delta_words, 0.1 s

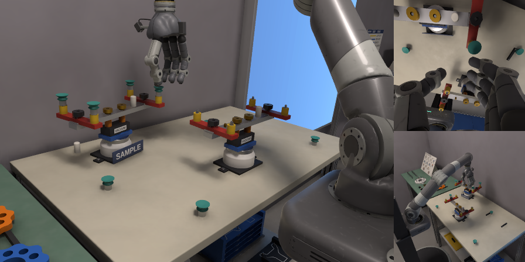R -79 183 952, 5 100 -4, 51 0 86, 44, tips 0 -41 176, 30 27 179, 0 27 178, -30 28 178. Base. Camera 428, 2 34 94, 100 -6 0

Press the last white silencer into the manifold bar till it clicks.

R left 53 up 1 near 4 tipaway 1 ccw 6 tipleft 3 close 13t500512500i500497500m500498500r500497500 B500500500
